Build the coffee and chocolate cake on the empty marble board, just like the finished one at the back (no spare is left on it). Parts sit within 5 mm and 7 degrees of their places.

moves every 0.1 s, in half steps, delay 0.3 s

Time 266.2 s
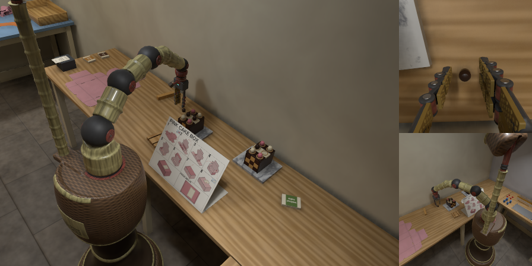C540 R491782655500600500432500574043e453661570

hold
hold
R503496495
R504496493
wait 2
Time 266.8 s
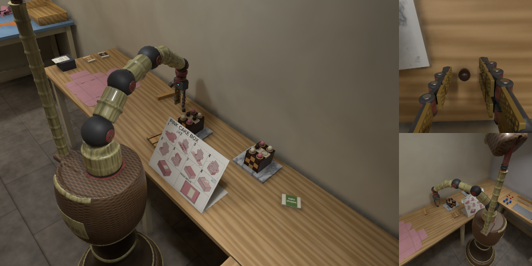C540 R491781655500600500432500574043e453661570

hold
R514510509
R526526519
R529548521
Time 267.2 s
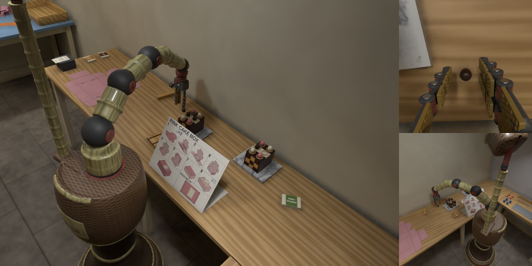C540 R491781655500600500432500574043e453661569

R523556519
R512548507
R504532500
R499514497
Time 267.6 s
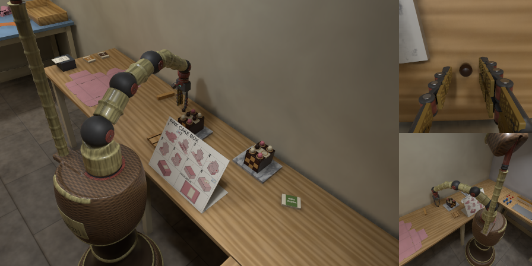C540 R495787658500600500432500574043e456670572

hold
hold
R500496496500500500479
hold
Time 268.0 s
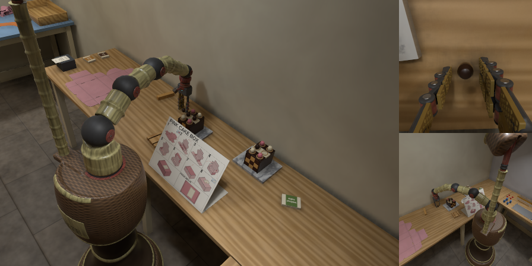C540 R497795660500600500432500574043e457678574

hold
hold
hold
hold
hold
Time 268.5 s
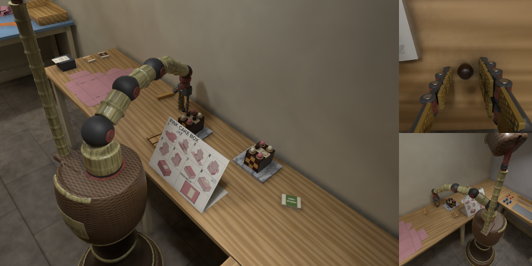C540 R497795660500600500432500574038e457678574

hold
hold
R499496497500500500497
hold
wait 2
